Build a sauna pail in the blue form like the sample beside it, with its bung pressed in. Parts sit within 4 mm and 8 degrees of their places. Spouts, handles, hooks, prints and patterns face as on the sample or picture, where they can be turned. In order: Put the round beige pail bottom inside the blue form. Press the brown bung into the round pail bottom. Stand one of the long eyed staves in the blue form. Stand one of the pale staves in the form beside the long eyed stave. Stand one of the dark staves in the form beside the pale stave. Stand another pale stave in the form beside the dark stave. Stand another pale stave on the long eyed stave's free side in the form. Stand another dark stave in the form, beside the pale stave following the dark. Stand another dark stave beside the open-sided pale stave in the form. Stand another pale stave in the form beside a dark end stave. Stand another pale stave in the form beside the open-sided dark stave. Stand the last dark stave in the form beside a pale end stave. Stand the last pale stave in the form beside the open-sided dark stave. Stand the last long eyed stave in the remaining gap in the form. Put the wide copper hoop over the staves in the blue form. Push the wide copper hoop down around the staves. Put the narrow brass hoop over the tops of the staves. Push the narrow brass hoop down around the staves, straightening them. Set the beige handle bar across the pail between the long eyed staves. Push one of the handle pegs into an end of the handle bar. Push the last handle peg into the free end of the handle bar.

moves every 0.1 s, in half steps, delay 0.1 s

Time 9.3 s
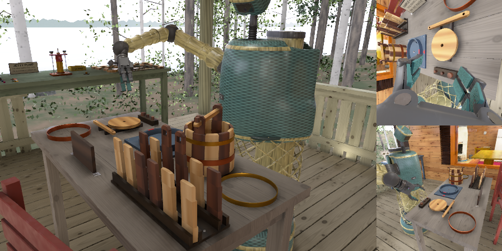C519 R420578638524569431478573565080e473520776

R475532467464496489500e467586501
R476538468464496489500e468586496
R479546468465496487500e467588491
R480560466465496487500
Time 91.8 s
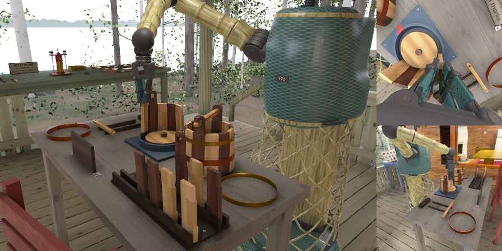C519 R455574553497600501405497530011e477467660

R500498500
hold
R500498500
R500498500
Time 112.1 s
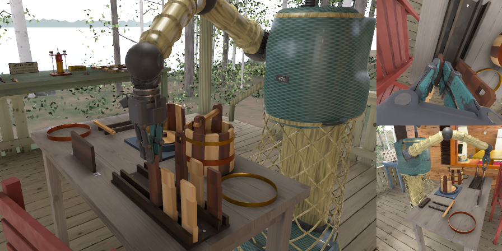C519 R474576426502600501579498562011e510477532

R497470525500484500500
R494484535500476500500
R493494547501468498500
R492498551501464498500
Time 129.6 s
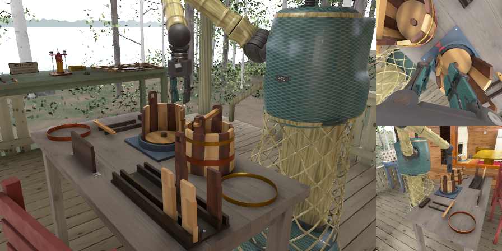C519 R492568533502600498406503533034e482451637

R493484404500478500500e492502413
R493484394500476500500e492508405
R494482392500476500500e495512405
R494482392500476500500e497514409
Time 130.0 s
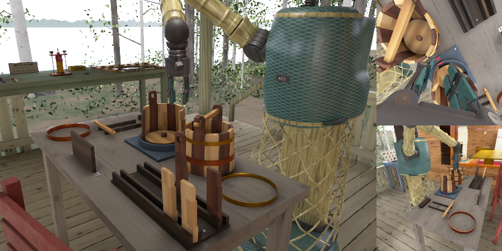C519 R491565511503600500401503516034e481452618

R494484392500476500500e499518410
R494484392497476500500
R494488392497476500500
R493490391497476500500
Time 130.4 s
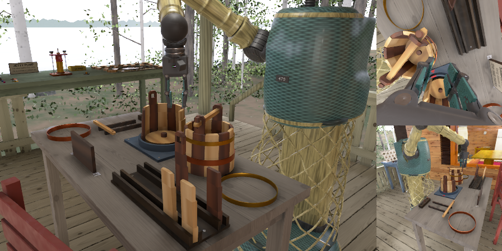C519 R489561488503600500400503498034e482456598

R493492391500476500500e507534409
R491494390499476502500e510538408
R493496391497476500500e514538409
R494494389497476500500e518540407
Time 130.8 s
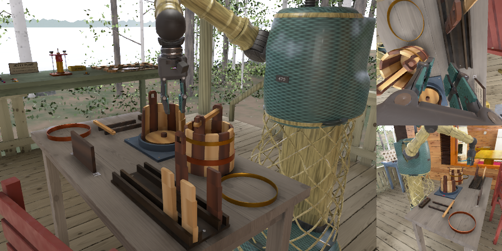C519 R488560464503600501402503480034e484464578

R494496389499476502500e524544406
R493500391499474502500
R493502391499474502500
R491500390497476500500
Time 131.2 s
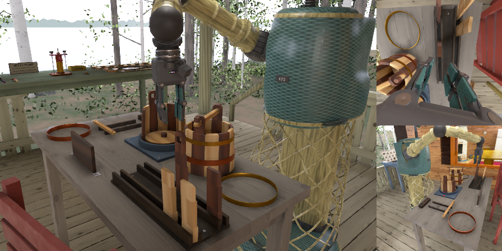C519 R486559440503600502408504462034e490474556

R492510395499476502500
R491526407499476502500e542568412
R495544422499478502500e536574427
R494560441498480503500
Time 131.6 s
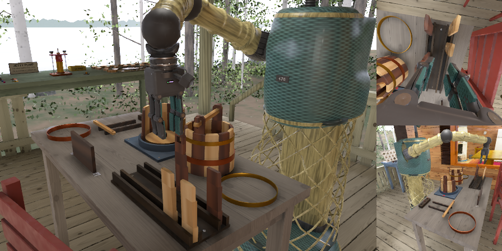C519 R485563422503600502415504448034e498484541

R496560458498484503500
R497544470499488502500
R496526485499494502500
R496510495
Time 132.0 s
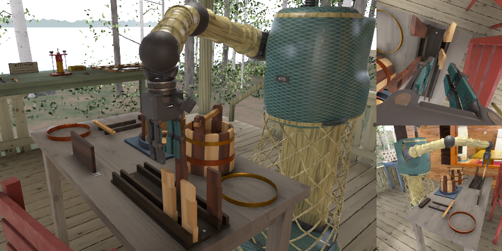C519 R485573413503600503421504439034e504497530

hold
hold
hold
R500514500
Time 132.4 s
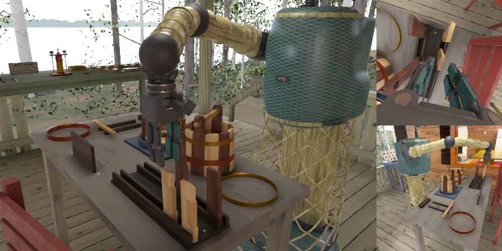C519 R484574413502600502421503439034e504498529

R500526500
R503540500
R501544498
R503536500
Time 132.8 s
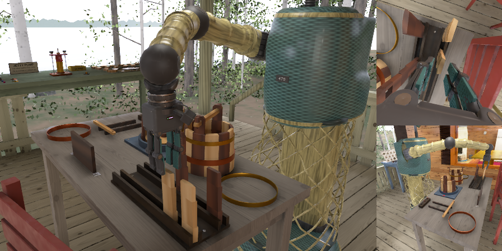C519 R485581413502600502421503439034e504500529

R500524500
R500512500
hold
hold
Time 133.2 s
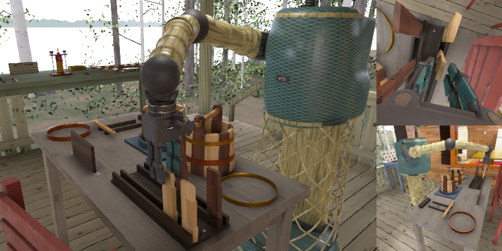C519 R485585413502600502421503439034e504503528

hold
hold
R502500501500500500466
hold
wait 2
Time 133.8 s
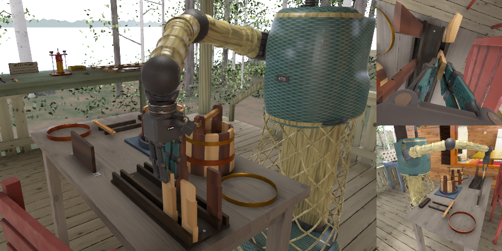C519 R485585413502600502421503439011e504503528

hold
hold
R500490500
R500476500e498492506
R500458500e499484509
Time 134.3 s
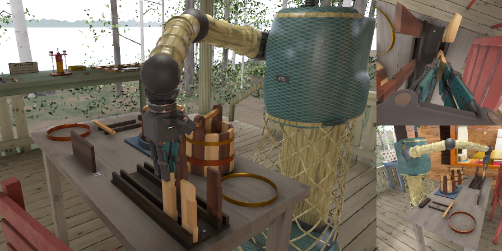C519 R485583413502600502421503439011e504502528

R500442503e499474509
R499442509500506500500
R495460516500514500500
R492480529500522500500
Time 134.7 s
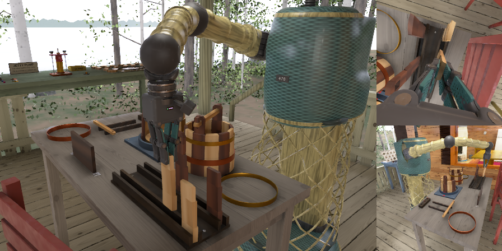C519 R484573415502600502418502443011e503496531

R487492538500528500500
R486494547500534500500
R487498548501538498500
R486498549501538498500
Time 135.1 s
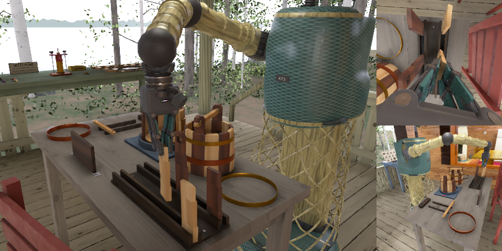C519 R482571423502600501408502461011e498490538

R488500551501538498500e470474548
R488496551500538500500
R487498552500538500500
R487498552500540500500
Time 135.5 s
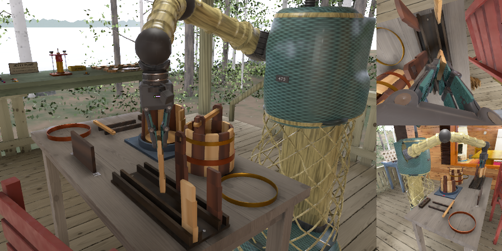C519 R478571435502600500400502493011e491482550

R491500550501538498500
R490498552501538498500
R490498552501538498500e485474541
R491498550502538501500e487474542
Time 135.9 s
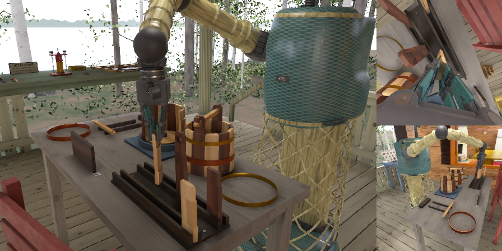C519 R476572445503600499402503518011e488476557

R491500550502538501500
R491498550501538498500
R492498551501538498500
R491498553500538500500
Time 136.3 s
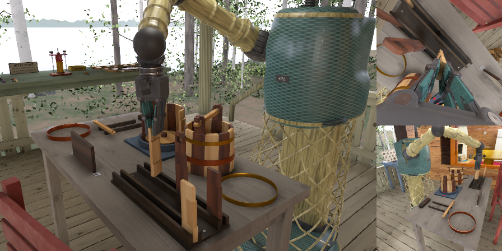C519 R474572457503600498413503549011e486468569

R492500551500538500500
R492498551501538498500e496474539
R492498551503538500500e497474538
R491498550500540500500e500472537
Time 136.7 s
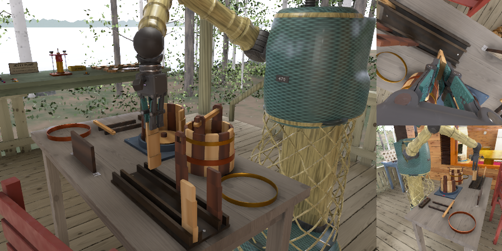C519 R472571467502600498428503569011e485463575

R492500551500540500500e504470535
R494498552500538500500e505472534
R492498551503538500500e505472534
R492500551503538500500
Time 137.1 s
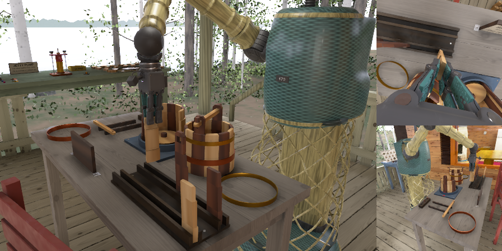C519 R471571478502600497451503587011e486457583

R492500551500538500500
R494498552500538500500
R494498552500538500500
R494498552502538501500
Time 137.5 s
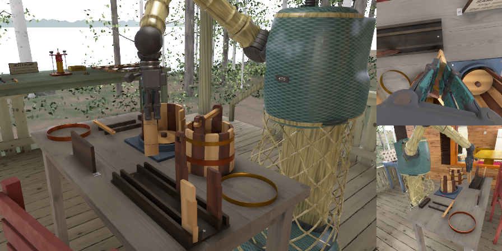C519 R469571491501600496481504598011e489448592

R495500551501538498500e512474528
R494498550501538498500e510476530
R492500551500538500500e513476527
R494500552502538501500e517472525
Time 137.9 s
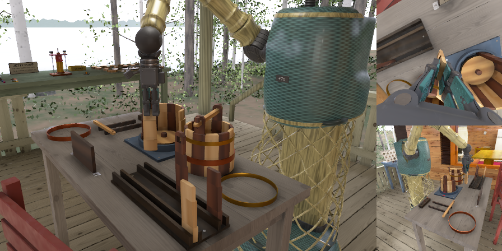C519 R467572502500600496510504599011e492443598

R495498551502538501500
R495498551501538498500
R495498551500538500500
R494500552500540500500
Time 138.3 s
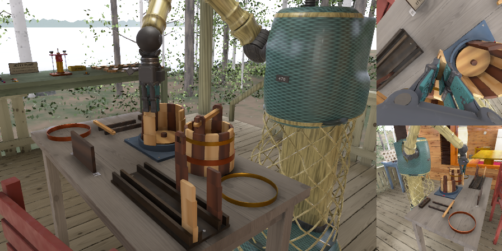C519 R466572514499600496538504593011e496437603

R495498551502540501500e521476518
R495498551503538500500e519478519
R495500551501536498500e521478515
R494500545500532500500e518480513
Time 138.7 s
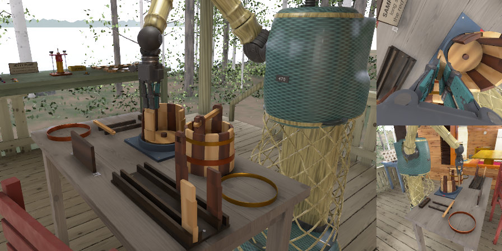C519 R465571523499600497560503580011e499433606

R493504540502526501500e513486509
R486508532502518501500
R482516524500510500500
R484516515
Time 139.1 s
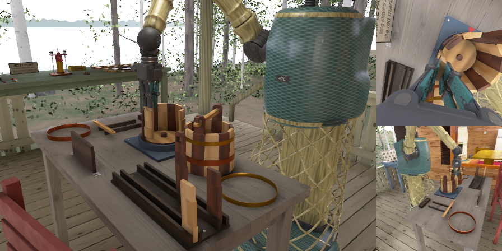C519 R462573532498600497573503568011e501430609

hold
R499500502
hold
hold
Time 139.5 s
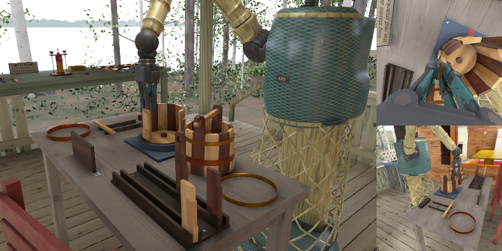C519 R461575533498600497573503568011e500431609

R498514503502506501500
R496528505502510504500
R498534503502510504500
R500532503500506503500
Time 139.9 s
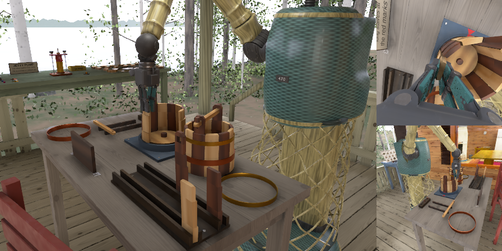C519 R460578534496600498576504564011e501431606

R499528504500504500500e489512487
R499520504500504500500e489512495
R500510500e494506498
Re500502497
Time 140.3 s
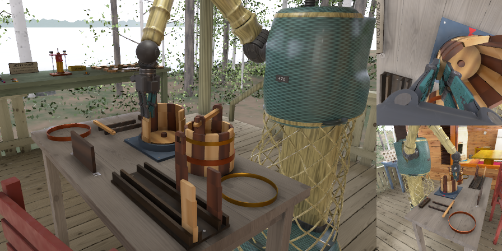C519 R460584535496600498579504562011e499433602

hold
hold
R500500500500500500523
hold
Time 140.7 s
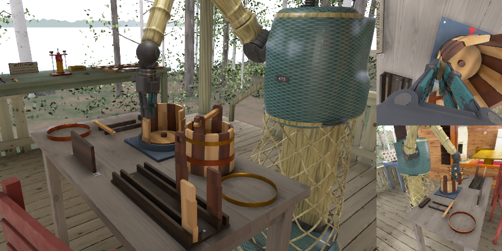C519 R460584534496600498579504562013e499433602

hold
hold
R502496501
R502484501
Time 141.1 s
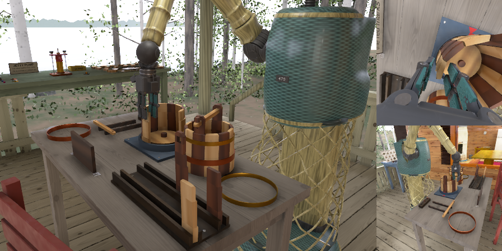C519 R460584534496600499579504562034e500433602

R500468500
R501448498
R504434495
R509442481e519480519
